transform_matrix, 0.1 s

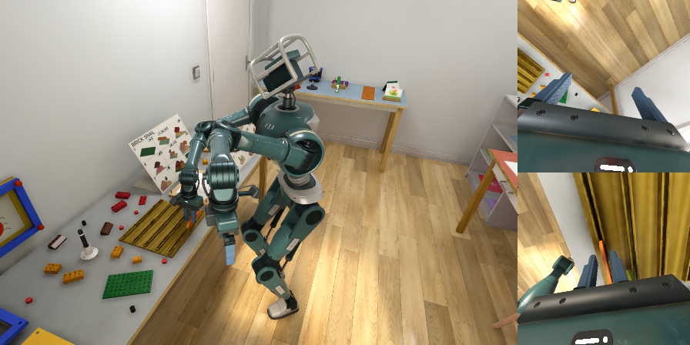R 471 72 44, 6 9 -99, 81 -59 0, 24. L 390 546 363, 0 0 -100, 0 100 0, 110. Base. Camera 470 1082 932, -24 -80 -55, -96 27 3
right matrix: 0.583 0.810 0.059 0.471 0.806 -0.586 0.086 0.072 0.104 -0.002 -0.995 0.044; gripper: 0.024
left matrix: -1.000 0.001 0.000 0.390 0.001 1.000 0.000 0.546 0.000 0.000 -1.000 0.363; gripper: 0.110
base: 0.000 0.000 0.000

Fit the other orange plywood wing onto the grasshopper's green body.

right matrix: 0.583 0.810 0.060 0.471 0.806 -0.586 0.086 0.072 0.105 -0.001 -0.994 0.035
